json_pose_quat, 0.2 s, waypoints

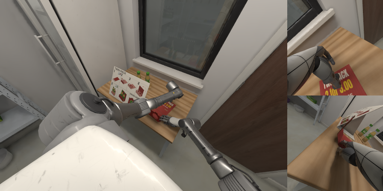R 530 161 -17, 0 4 -100, -5 100 4, 40, tips 30 104 101, 29 155 104, 5 166 110, -19 156 105. L 744 293 44, -17 -1 -99, -98 -5 17, 20, tips 16 -25 122, 17 -76 124, 7 -47 80, -10 -43 72. Base. Head 45 48. Camera 111 57 797, 47 47 -74, 71 -71 0
{"right": {"position": [0.530, 0.161, -0.017], "rotation": [0.003, -0.027, 0.999, 0.022], "gripper": 0.040, "thumb": [0.030, 0.104, 0.101], "index": [0.029, 0.155, 0.104], "middle": [0.005, 0.166, 0.110], "ring": [-0.019, 0.156, 0.105]}, "left": {"position": [0.744, 0.293, 0.044], "rotation": [0.064, 0.723, -0.686, -0.058], "gripper": 0.020, "thumb": [0.016, -0.025, 0.122], "index": [0.017, -0.076, 0.124], "middle": [0.007, -0.047, 0.080], "ring": [-0.010, -0.043, 0.072]}, "base": [0.000, 0.000, 0.000], "head": [0.784, 0.834]}

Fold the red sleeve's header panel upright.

{"right": {"position": [0.530, 0.157, -0.023], "rotation": [0.000, -0.026, 1.000, -0.001], "gripper": 0.025, "thumb": [0.031, 0.104, 0.101], "middle": [0.004, 0.150, 0.124]}, "left": {"position": [0.742, 0.285, 0.024], "rotation": [0.063, 0.705, -0.704, -0.064], "thumb": [0.015, -0.025, 0.122], "ring": [-0.010, -0.044, 0.071]}}
